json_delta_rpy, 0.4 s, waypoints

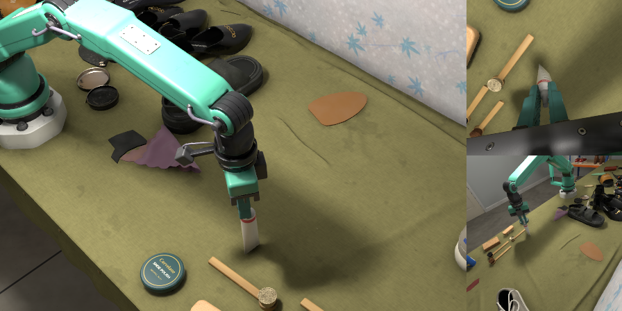R 615 110 121, 1 0 -100, -85 53 -1, 13. Camera 1246 -366 1065, -56 42 -72, 67 74 -9

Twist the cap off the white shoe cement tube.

{"arm": {"position": {"x": 3.9, "y": -0.4, "z": -2.9}, "rotation": {"roll": -0.2, "pitch": 0.6, "yaw": 54.8}, "grip": 0.00}}
